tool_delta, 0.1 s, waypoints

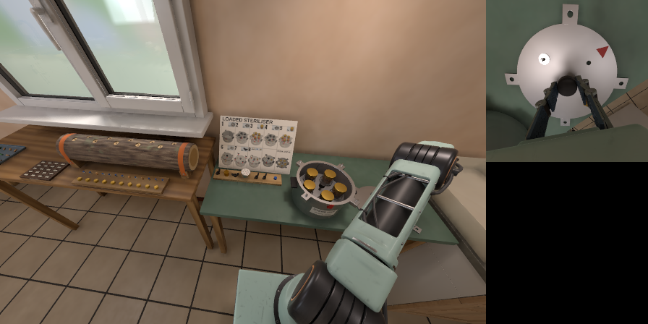R 685 682 403, 0 100 0, 82 0 -57, 42. Base. Camera 724, 0 71 70, 100 0 0

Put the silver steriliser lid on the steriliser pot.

R499500457500500500491 B500500500
